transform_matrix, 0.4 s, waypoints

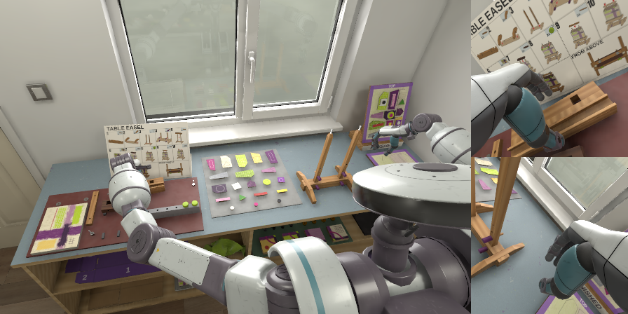R 781 -563 211, 1 -1 -100, 90 43 0, 38, tips 22 29 153, 30 87 154, 6 87 154. L 901 654 78, 0 1 -100, -100 -9 0, 84, tips 22 -6 153, 33 -110 154, 9 -111 154. Base. Camera -140 383 1112, 73 -16 -67, -19 -98 2
right matrix: -0.428 0.904 0.008 0.781 0.904 0.428 -0.006 -0.563 -0.008 0.005 -1.000 0.211; gripper: 0.038; thumb: 0.022 0.029 0.153; index: 0.030 0.087 0.154; middle: 0.006 0.087 0.154
left matrix: 0.086 -0.996 -0.002 0.901 -0.996 -0.086 0.006 0.654 -0.006 0.002 -1.000 0.078; gripper: 0.084; thumb: 0.022 -0.006 0.153; index: 0.033 -0.110 0.154; middle: 0.009 -0.111 0.154
base: 0.000 0.000 0.000

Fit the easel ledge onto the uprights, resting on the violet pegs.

right gripper: 0.039
left matrix: 0.086 -0.996 -0.002 0.901 -0.996 -0.086 0.006 0.653 -0.006 0.002 -1.000 0.042; index: 0.034 -0.111 0.155; middle: 0.009 -0.110 0.154
